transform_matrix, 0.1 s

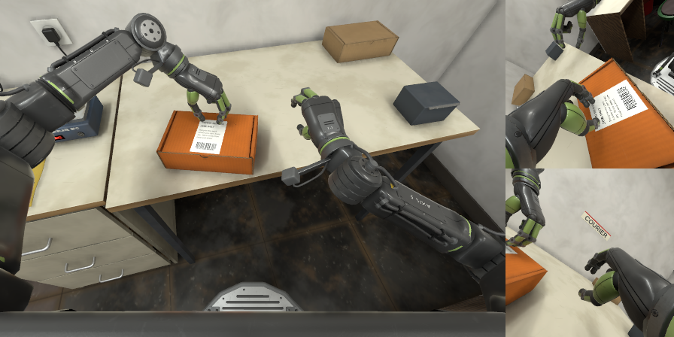R 505 -111 146, 75 14 -64, 62 16 76, 40, tips 15 19 125, 24 74 126, 7 74 125, -10 40 66, -21 39 60. L 549 112 100, 0 0 -100, 6 100 0, 30, tips 15 -24 124, 23 -69 125, 6 -69 125, -10 -40 66, -22 -39 60. Base. Head 0 55. Camera 95 0 514, 57 0 -82, 0 -100 0
right matrix: -0.210 0.625 0.752 0.505 0.977 0.160 0.140 -0.111 -0.032 0.764 -0.644 0.146; gripper: 0.040; thumb: 0.015 0.019 0.125; index: 0.024 0.074 0.126; middle: 0.007 0.074 0.125; ring: -0.010 0.040 0.066; little: -0.021 0.039 0.060
left matrix: -0.998 0.060 -0.002 0.549 0.060 0.998 0.002 0.112 0.002 0.002 -1.000 0.100; gripper: 0.030; thumb: 0.015 -0.024 0.124; index: 0.023 -0.069 0.125; middle: 0.006 -0.069 0.125; ring: -0.010 -0.040 0.066; little: -0.022 -0.039 0.060
base: 0.000 0.000 0.000
head: 0.001 0.960

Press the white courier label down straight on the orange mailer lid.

right matrix: -0.209 0.625 0.753 0.505 0.977 0.160 0.138 -0.110 -0.034 0.764 -0.644 0.146; thumb: 0.015 0.019 0.124; middle: 0.007 0.075 0.125
left matrix: -0.998 0.058 -0.003 0.548 0.058 0.998 0.004 0.112 0.004 0.004 -1.000 0.084; index: 0.023 -0.070 0.125; little: -0.021 -0.039 0.060
head: -0.001 0.958
